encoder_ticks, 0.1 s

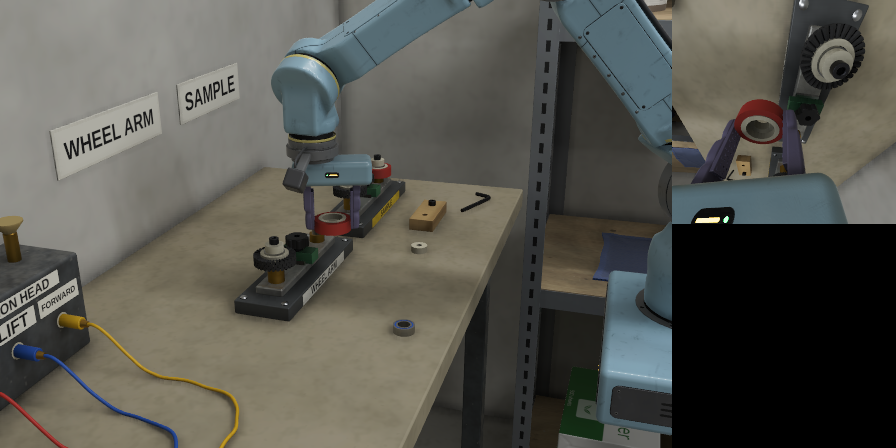R joints -32 34 -18 92 -5 65 61, 570 181 955, 1 1 -100, 94 35 1, 48. Torso joints 468. Camera 190 1119 1337, 33 -87 -36, -94 -34 -3
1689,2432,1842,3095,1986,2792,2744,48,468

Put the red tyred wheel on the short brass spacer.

1755,2453,1840,3046,1973,2826,2675,39,468
